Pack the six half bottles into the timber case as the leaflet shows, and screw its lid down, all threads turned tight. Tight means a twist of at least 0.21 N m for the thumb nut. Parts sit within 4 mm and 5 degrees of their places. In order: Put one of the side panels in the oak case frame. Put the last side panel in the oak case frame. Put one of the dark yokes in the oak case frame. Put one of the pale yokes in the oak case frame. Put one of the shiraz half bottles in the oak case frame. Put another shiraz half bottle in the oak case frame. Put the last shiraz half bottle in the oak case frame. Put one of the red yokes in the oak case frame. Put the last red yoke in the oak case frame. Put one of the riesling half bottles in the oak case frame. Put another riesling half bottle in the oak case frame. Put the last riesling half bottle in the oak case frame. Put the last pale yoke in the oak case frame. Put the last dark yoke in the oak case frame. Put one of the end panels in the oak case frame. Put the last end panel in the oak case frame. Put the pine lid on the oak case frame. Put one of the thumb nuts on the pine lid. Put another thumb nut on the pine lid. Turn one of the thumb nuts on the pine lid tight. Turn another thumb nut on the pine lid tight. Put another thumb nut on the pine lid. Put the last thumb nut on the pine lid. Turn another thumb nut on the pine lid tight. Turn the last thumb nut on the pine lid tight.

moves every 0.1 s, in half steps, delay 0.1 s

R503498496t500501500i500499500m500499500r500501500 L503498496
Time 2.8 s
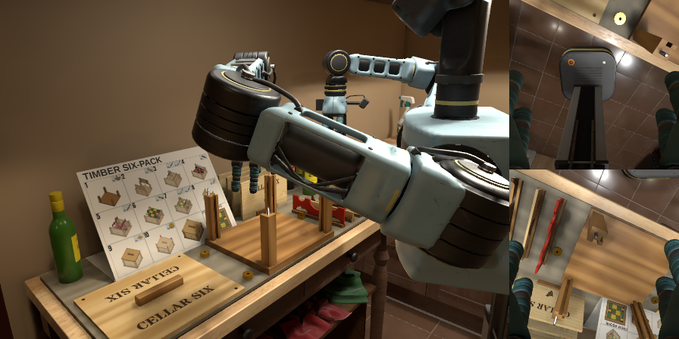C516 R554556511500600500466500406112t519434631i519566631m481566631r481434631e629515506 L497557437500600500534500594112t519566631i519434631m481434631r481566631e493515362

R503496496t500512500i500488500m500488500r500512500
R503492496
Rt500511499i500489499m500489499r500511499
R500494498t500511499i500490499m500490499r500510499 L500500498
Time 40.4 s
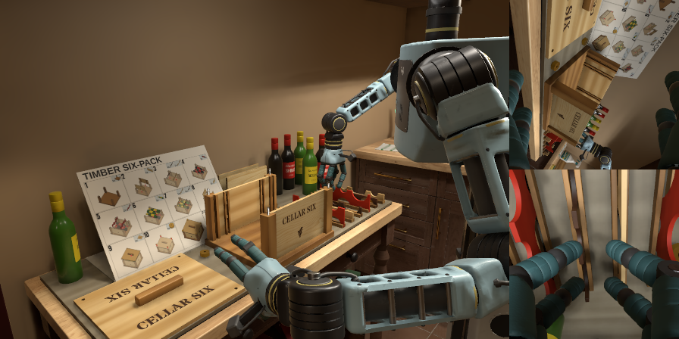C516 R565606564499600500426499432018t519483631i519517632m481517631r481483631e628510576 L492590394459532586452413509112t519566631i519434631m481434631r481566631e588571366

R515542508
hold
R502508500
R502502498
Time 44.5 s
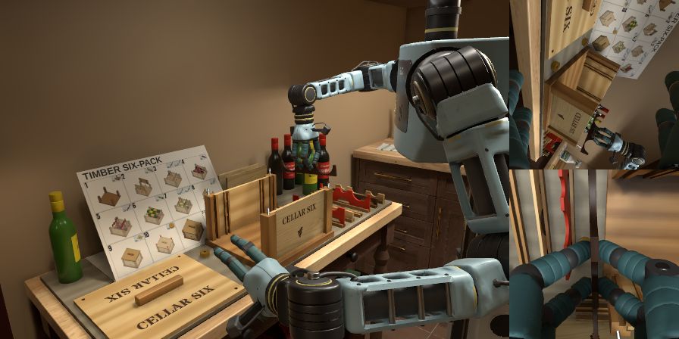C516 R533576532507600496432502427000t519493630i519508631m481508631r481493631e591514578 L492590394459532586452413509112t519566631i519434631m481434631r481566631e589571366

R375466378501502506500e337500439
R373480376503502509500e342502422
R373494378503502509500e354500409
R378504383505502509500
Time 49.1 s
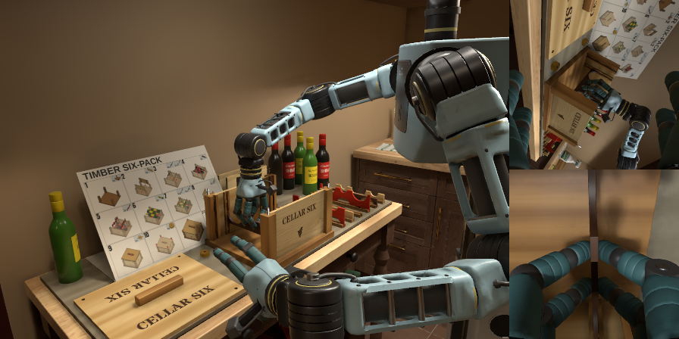C516 R493610494498600499430498429000t519492630i519508631m481508631r481493631e548531543 L492590393459532586452413509112t519566631i519434631m481434631r481566631e589571366

R502538500
R504520503500500502500
hold
hold
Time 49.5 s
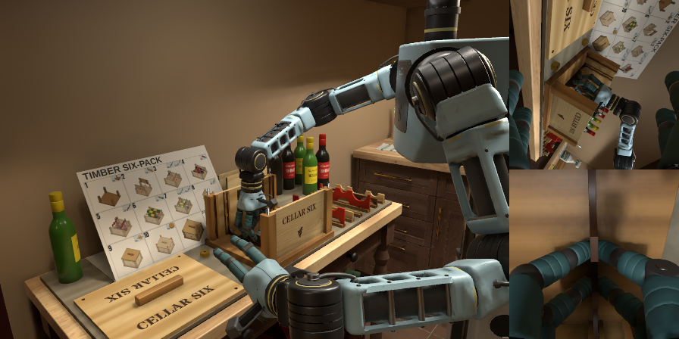C516 R493618494498600499430498429000t519492630i519508631m481508631r481493631e549535541 L492590393459532586452413509112t519566631i519434631m481434631r481566631e589571366

hold
R502500500t500517491i500471480m500471480r500528481
R502498500t500506498i500489495m500489495r500510495
Rt500499500i500501500m500501500r500499500
R502494502t500497500i500503500m500503500r500497500
R502474502t500496500i500505500m500505500r500496500
R502450502t500492500i500508500m500507500r500492500
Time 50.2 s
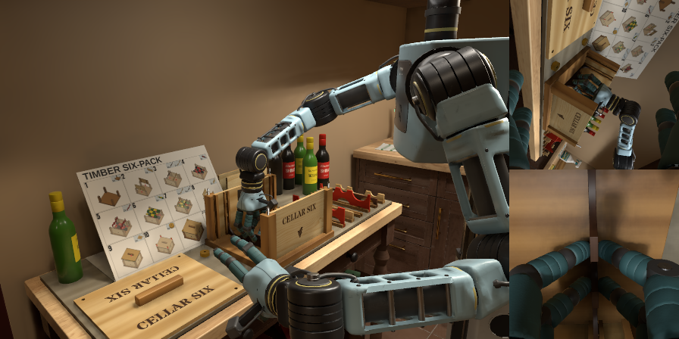C516 R493618494497600499430497429005t519489631i519511631m481511631r481490631e549535542 L492590393459532586452413509112t519566631i519434631m481434631r481566631e589571366

R504418501t500494500e497458522
R504394501i500504500
R502378500i500501500m500501500r500498500
R504374503
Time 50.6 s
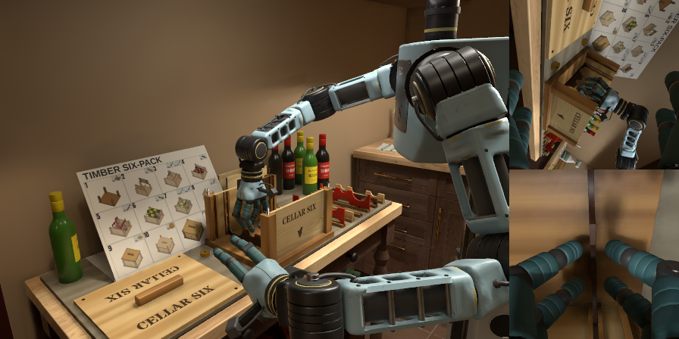C516 R493608494497600499430497429018t519483631i519517631m481517631r481483631e549530544 L492590393459532586452413509112t519566631i519434631m481434631r481566631e589571366

R507380507
R517392519
R545432551500500502500e538464560
R574474586
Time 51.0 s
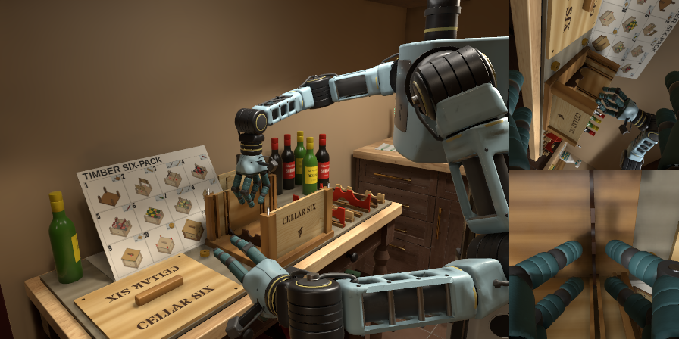C516 R493589495496600499430497429018t519483631i519517631m481517631r481483631e549522549 L492591393459532586452413509112t519566631i519434631m481434631r481566631e589571366

R598508616501500504500
R614526632503502505500
R619532637503502505500
R621534637505502505500
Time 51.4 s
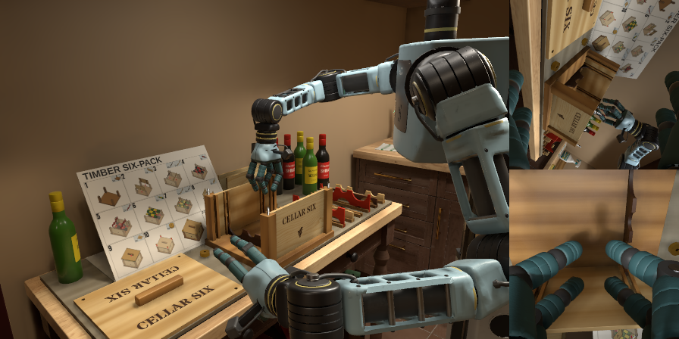C516 R505587510494600499430495429018t519483631i519517631m481517631r481483631e562520564 L492590393459532586452413509112t519566631i519434631m481434631r481566631e589571366

R619534635505500505500
R621534635507500505500
R621532635507500505500
R621532635509500505500
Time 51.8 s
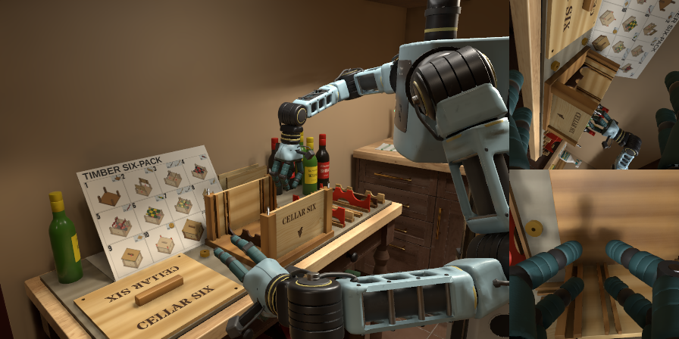C516 R523592531490600502429494429018t519483631i519517631m481517631r481483631e586519576 L492590394459532586452413509112t519566631i519434631m481434631r481566631e589571366

R619532635509500505500
R619530635509502505500
R619528635509502505500
R619526635510502503500e638464468 Le498500500
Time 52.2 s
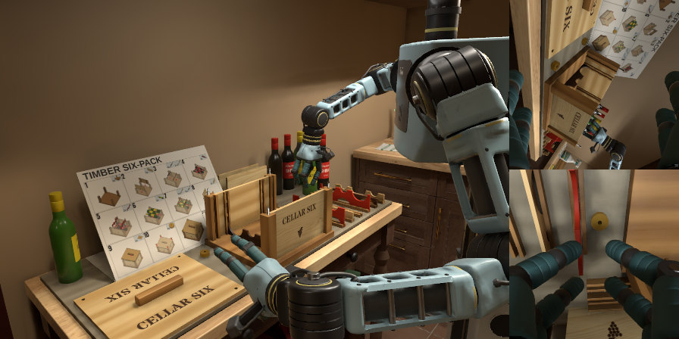C516 R541597552487599506430494429018t519483631i519517631m481517631r481483631e612515579 L492590394459532586452413509112t519566631i519434631m481434631r481566631e588571366

R617526635510500503500
R617526635510500503500
R617524635510500503500
R617522635510500503500e575470459
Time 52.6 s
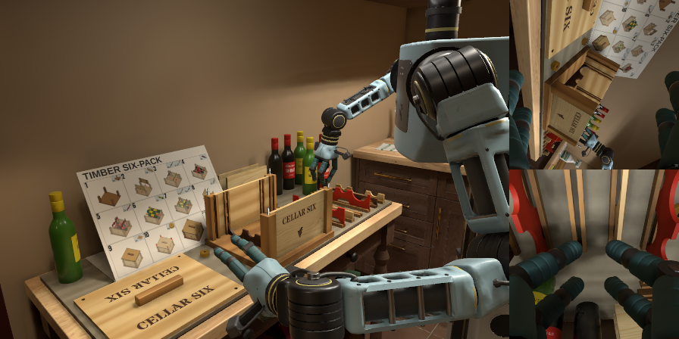C516 R561602576484598510430496429018t519483631i519517631m481517631r481483631e636508573 L492590394459532586452413509112t519566631i519434631m481434631r481566631e588571366

R615520634510500501500e558478464
R612520628e543484472
R598520614508500499500
R581522595
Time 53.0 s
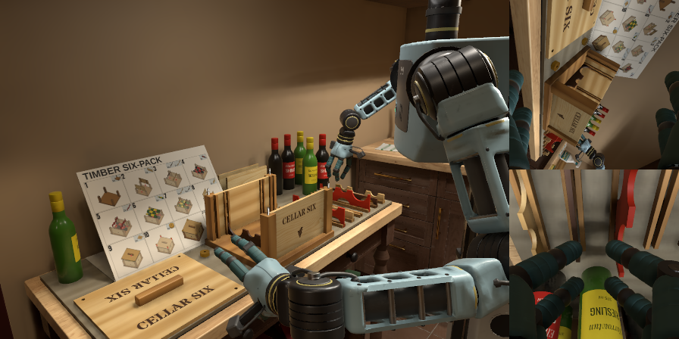C516 R576605594483598514430498429018t519483631i519517631m481517631r481483631e643505568 L492590394459532586452413509112t519566631i519434631m481434631r481566631e588571366

R555534563
R529542535
R512536514
R504522503
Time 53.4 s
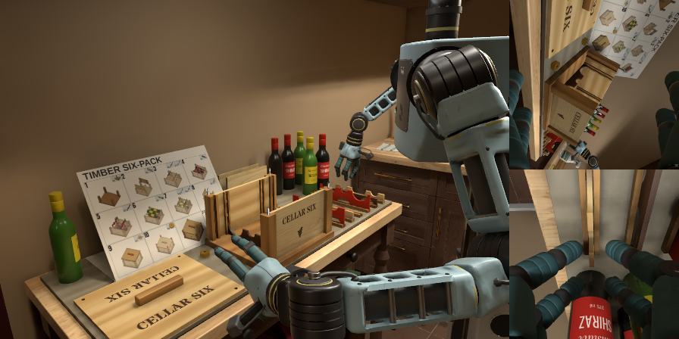C516 R586610607483597516430499429018t519483631i519517631m481517631r481483631e643505568 L493590394459532586452413509112t519566631i519434631m481434631r481566631e588570366

hold
R500502498
hold
hold
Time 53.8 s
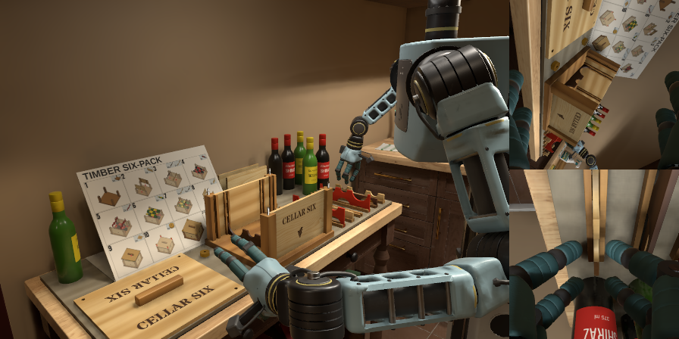C516 R587613607483597516430500429018t519483631i519517631m481517631r481483631e642506569 L492590394459532586452413509112t519566631i519434631m481434631r481566631e588570366

hold
hold
R498498498
R499498496
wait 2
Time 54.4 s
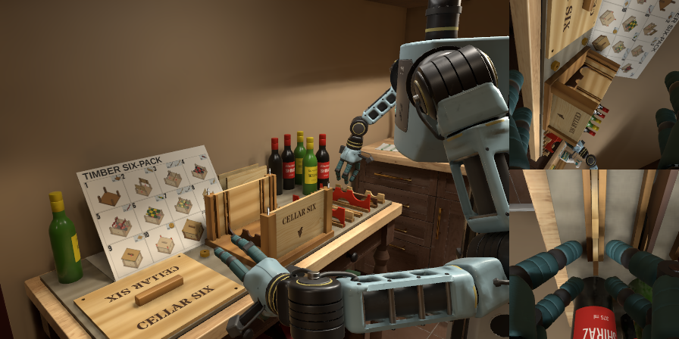C516 R586613607483597516430500429018t519483631i519517631m481517631r481483631e641506569 L492590394459532586452413509112t519566631i519434631m481434631r481566631e588570366

hold
R498520498502498502500
R498542500
R498556500
R498556500
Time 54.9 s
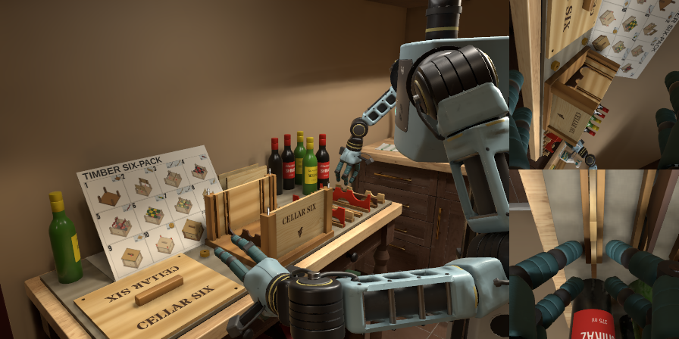C516 R586615607483597517430500429018t519483631i519517631m481517631r481483631e640506570 L492590394459532586452413509112t519566631i519434631m481434631r481566631e588570366

R500540498
hold
hold
hold
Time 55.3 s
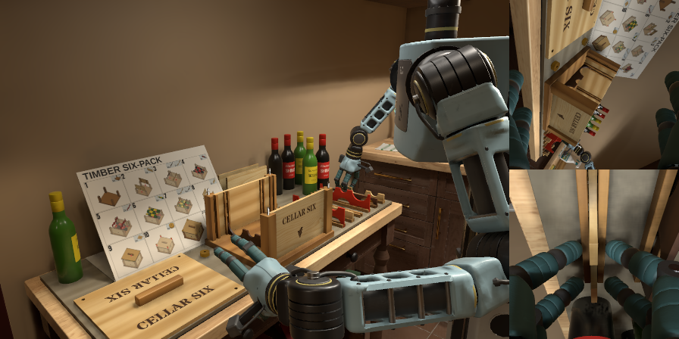C516 R586623607482597517430499428018t519483631i519517631m481517631r481483631e635509573 L492590394459532586452413510112t519566631i519434631m481434631r481566631e588570366

hold
hold
Rt500504501i500495500m500495500r500505500
hold
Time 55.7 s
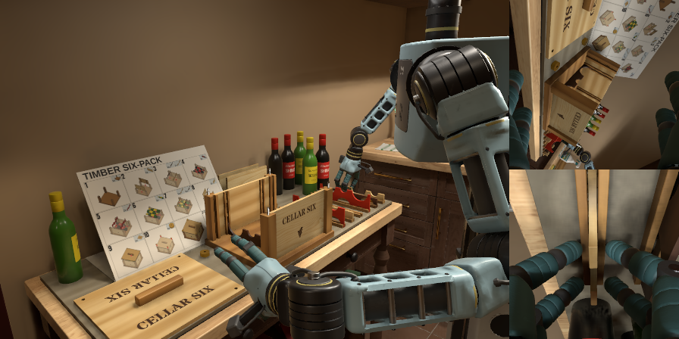C516 R586623607482597517430500428018t519483631i519517631m481517631r481483631e635509573 L492590394459532586452413509112t519566631i519434631m481434631r481566631e588570366

Rt500504500i500495500m500495500r500505500
Rt500506500i500494500m500494500r500506500
Rt500506500i500494500m500495500r500505500
Rt500506500i500494500m500494500r500506500
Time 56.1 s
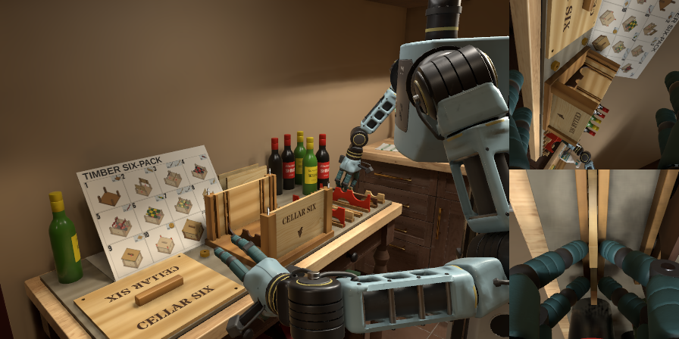C516 R586623607482597517430500428007t519488632i519511632m481510631r481489631e635509573 L492590394459532586452413509112t519566631i519434631m481434631r481566631e588570366

Rt500507499i500494499m500499499r500501499
Rt500511495i500485493m500485493r500515493
Rt500520488i500471482m500471482r500529482
Rt500527482i500461470m500462472r500537472
R500498500m500464473r500536473
R500476500e522498489
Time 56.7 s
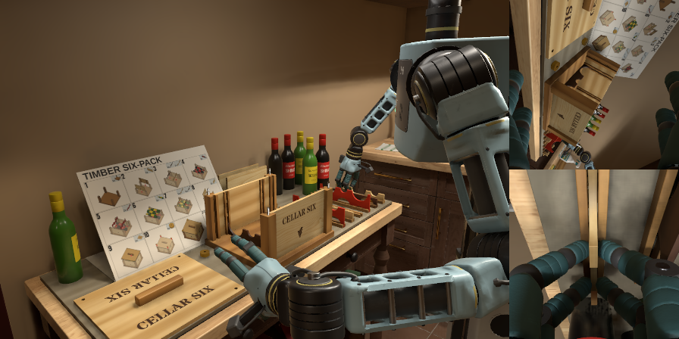C516 R586623607482597517430500428003t518490632i519509632m481507631r481492631e635509573 L492590394459532586452413509112t519566631i519434631m481434631r481566631e588570366

R496452497i500462471
R482422483t500525484i500465474m500468477r500533477
R463398462t500524484i500463471m500464472r500536472
R433406431500498498500t500524485i500464472
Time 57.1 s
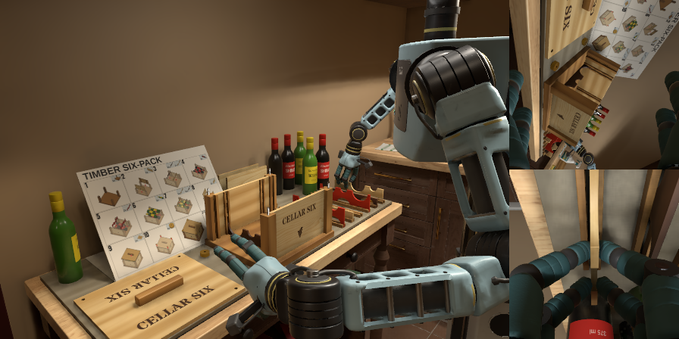C516 R584616606482597517430499428000t518493630i519508631m481508631r481492631e639507571 L492590394459532586452413510112t519566631i519434631m481434631r481566631e588571366

R408418411498498498500i500464473
R390426397497498495500
R385428390495498493500e471514520
R384426386495498493500
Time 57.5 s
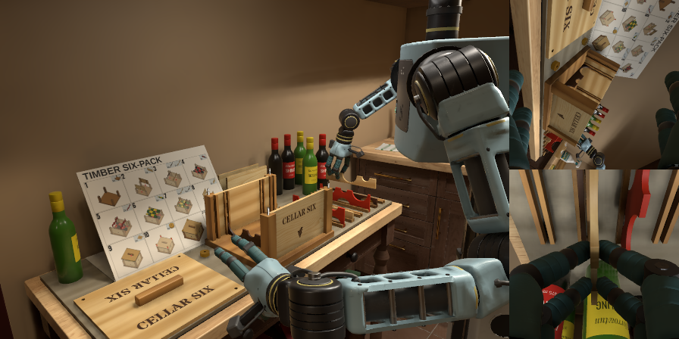C516 R569602591484598515431500428000t518493630i519508631m481507631r481492631e640506570 L492590394459532586452413509112t519566631i519434631m481434631r481566631e588571366

R386426382495498493500
R388426382495500493500
R388428380495500493500
R386430382
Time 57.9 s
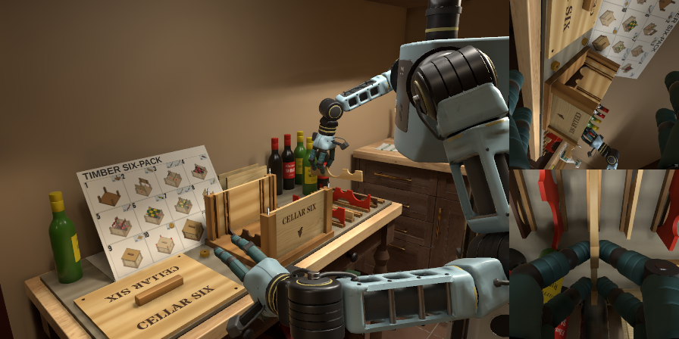C516 R553592575487598513431501428000t518493630i519508631m481507631r481492631e632509574 L492590394459532586452413509112t519566631i519434631m481434631r481566631e588571366

R384432382497500495500
R382436381
R382440381500500500500t500522488i500467477m500466475r500534476
R384446386501500504500t500522487i500466475m500465473r500535474e341510494
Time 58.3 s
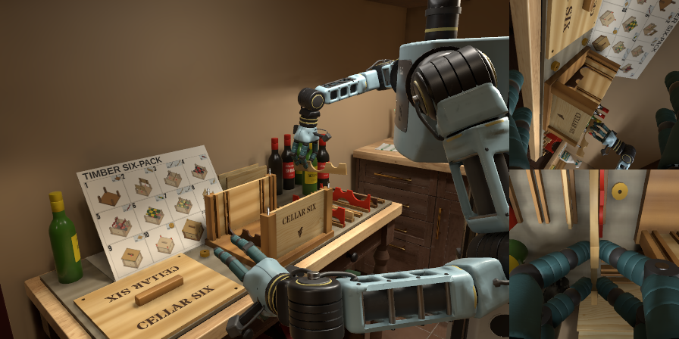C516 R533581555490599512431502428000t518492630i519508631m481508631r481492631e607514580 L492590394459532586452413510112t519566631i519434631m481434631r481566631e588571366

R387456392503500507500t500520489i500469479m500467477r500532477
R397468404505500509500t500518490i500472482m500470480r500529480
R409482418506500511500t500520489i500469479m500467477r500533477
R427500434506500511500t500523487i500466476m500464473r500535474
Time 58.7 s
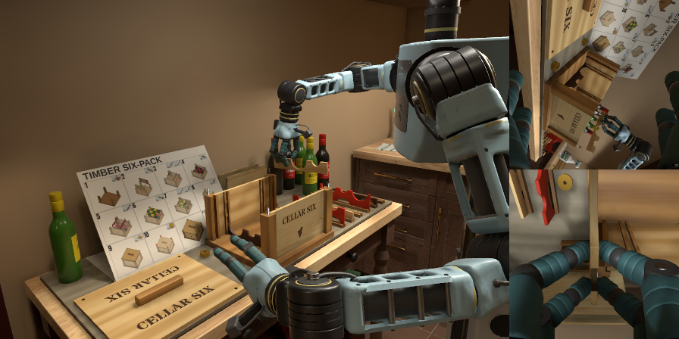C516 R516575539487598514431501428000t518492630i519508631m481508631r481492631e585515576 L492590394459532586452413509112t519566631i519434631m481434631r481566631e589571366

R444518453506500511500t500524486i500465474m500463471r500537472
R466534471
R484542487
R497534495
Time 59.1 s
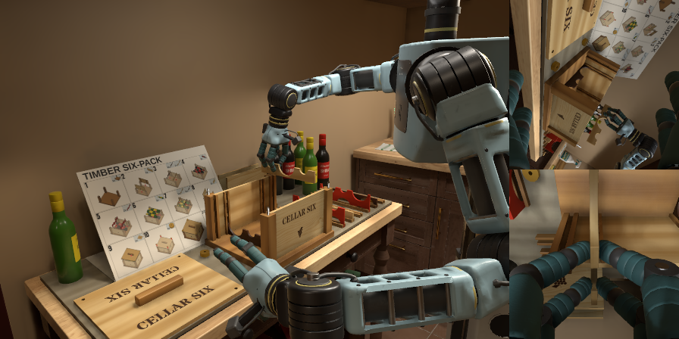C516 R508579533483597517430501428000t518492630i519508631m481507631r481492631e576517573 L492590393459532586452413509112t519566631i519434631m481434631r481566631e589571366

Rt500521488i500468477m500466474r500534475
Rt500516492i500474484m500472481r500528482
hold
hold
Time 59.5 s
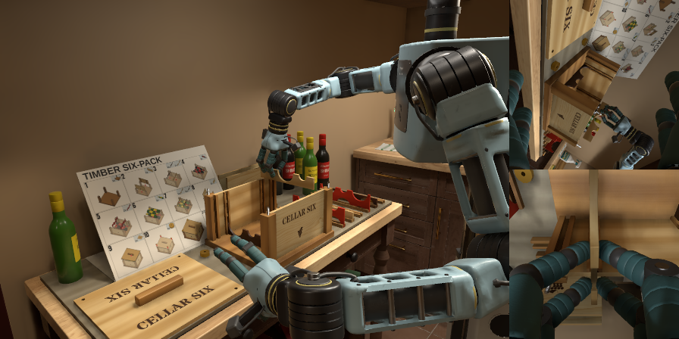C516 R508582533483597517431500428000t518492630i519508631m481508631r481492631e576518573 L492590394459532586452413509112t519566631i519434631m481434631r481566631e589571366

hold
hold
hold
R504498503
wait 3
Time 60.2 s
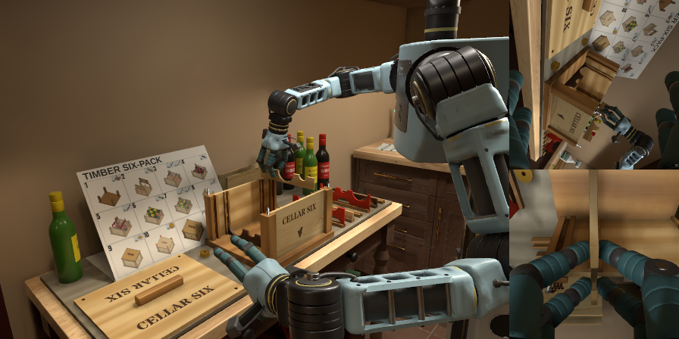C516 R509582533482597517431500428000t518492630i519508631m481508631r481492631e576518573 L492590394459532586452413509112t519566631i519434631m481434631r481566631e589571366

hold
R502502498
R502506498498500502500
R502510498497500504500
R502510498
R502512500
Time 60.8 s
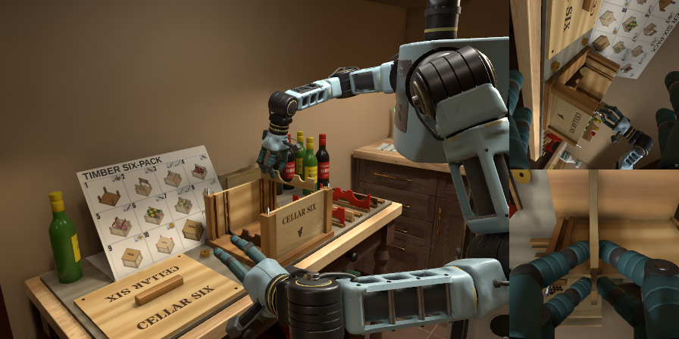C516 R508583533482597516431499428000t518492630i519508631m481508631r481492631e576518573 L492590394459532586452413509112t519566631i519434631m481434631r481566631e589571366

R504512501
R502512500
R502512500
R502510498
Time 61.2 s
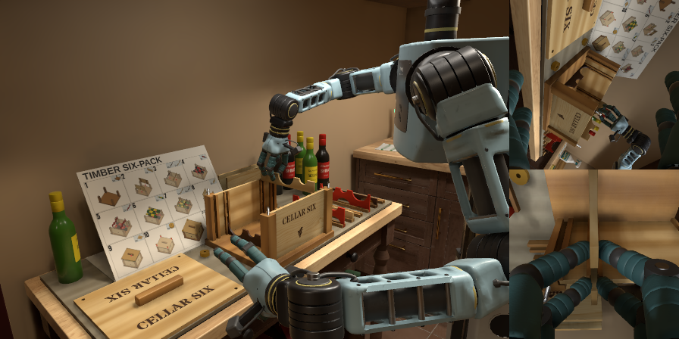C516 R509585533481597516431498428000t518492630i519508631m481508631r481492631e577519573 L492590394459532586452413509112t519566631i519434631m481434631r481566631e589571366

Ri500475485m500471480r500529481
hold
hold
hold
R502518500
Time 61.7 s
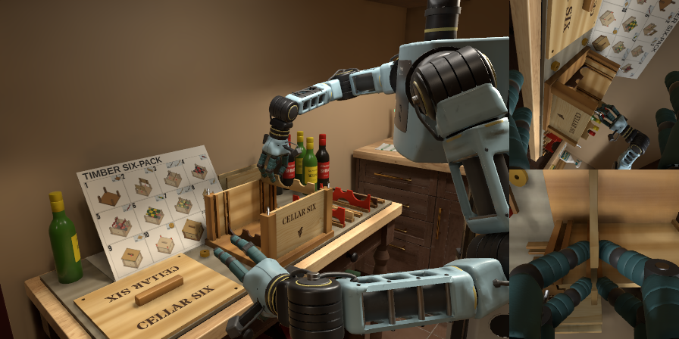C516 R509586533481597516431498428000t518492630i519508631m481508631r481492631e577520573 L492590394459532586452413509112t519566631i519434631m481434631r481566631e589571366

R502540500
R502568500
R502586500e489526490
R504598501t500517491i500473483m500469478r500531479e486532486
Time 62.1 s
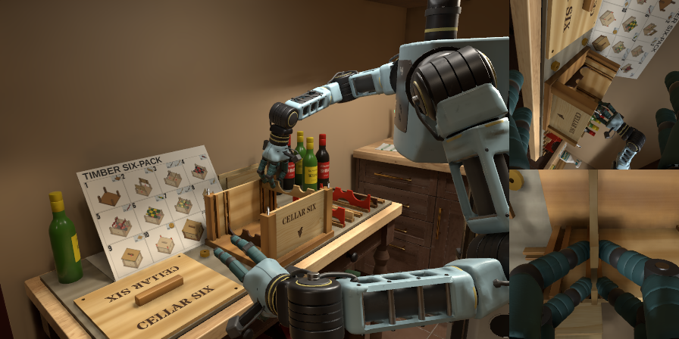C516 R508592533481597516431498428000t518492630i519508631m481508631r481492631e576521572 L492590394459532586452413509112t519566631i519434631m481434631r481566631e589571366

R504602501t500520489i500470480m500466475r500533475e488534486
R504602501t500522488i500467477m500464472r500536472e486536484
R504596501t500523486i500466475m500462469r500537470
R504582501
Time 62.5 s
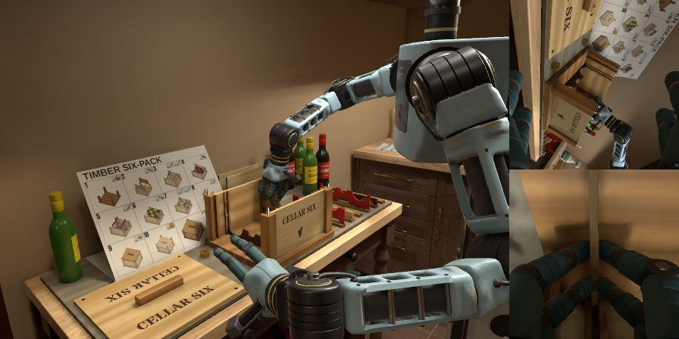C516 R509608533481597516431499428000t518492630i519508631m481508631r481492631e574526570 L492590394459532586452413509112t519566631i519434631m481434631r481566631e589571366

R504562501t500523487m500463470
R502538498
R502520500
Rt500520489i500468479m500465473r500534474
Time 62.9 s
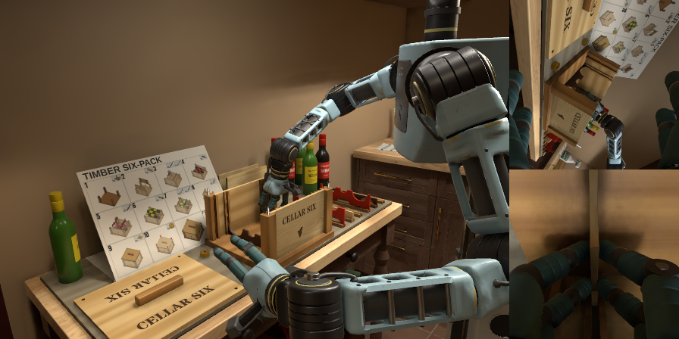C516 R509618533481597516431498428000t518492630i519508631m481508631r481492630e573531568 L492590393459532586452413509112t519566631i519434631m481434631r481566631e589571366

Rt500515492i500475485m500471480r500528481
Rt500517492i500474484m500469478r500530479
Rt500519490i500470481m500466475r500533476
Rt500516492i500475486m500472481r500528482
Rt500506498i500491496m500490495r500510495
Rt500499500i500501500m500501500r500499500
Rt500497500i500503500m500503500r500497500
